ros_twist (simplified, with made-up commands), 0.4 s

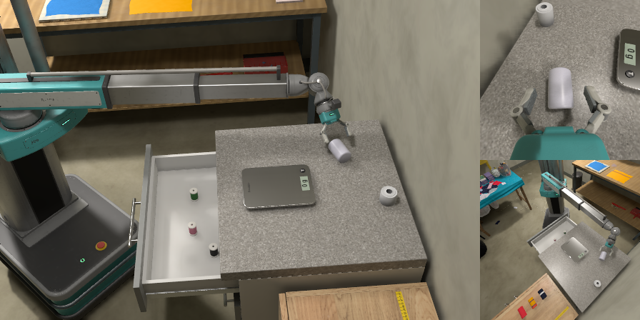R 969 602 933, 73 -36 -59, -44 -90 1, 70. Camera 1687 -599 2209, -50 51 -70, 74 67 -4

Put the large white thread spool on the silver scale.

twist: {linear: {x: 0.027, y: -0.013, z: -0.080}, angular: {x: 0.25, y: 0.52, z: 0.00}}
gripper: {position: 0.070}
